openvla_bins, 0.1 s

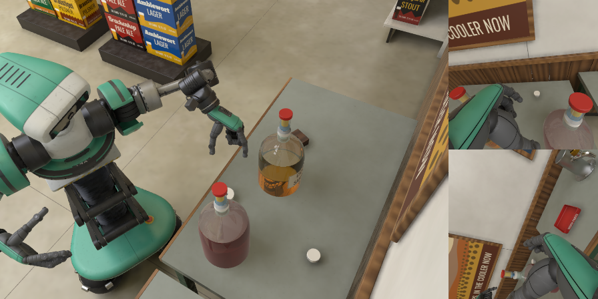R -415 202 923, 86 -50 11, 51 82 -25, 96, tips 15 -12 123, 21 106 124, 4 106 125, -13 107 122, -28 104 102. L 13 7 1100, -1 89 45, -99 -8 14, 55, tips 15 1 125, 15 -94 125, 6 -44 74, -10 -40 66, -22 -39 59. Base. Camera 1252, -5 -61 -79

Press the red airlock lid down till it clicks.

128 128 128 128 128 128 255 128 128 128 128 128 128 128 128 128 128 128 128 128 128 128 128 127 129 129 129 128 145 128 128 128 128 128 128 128 128 128 128 128 128 128 128 128 128 128 128
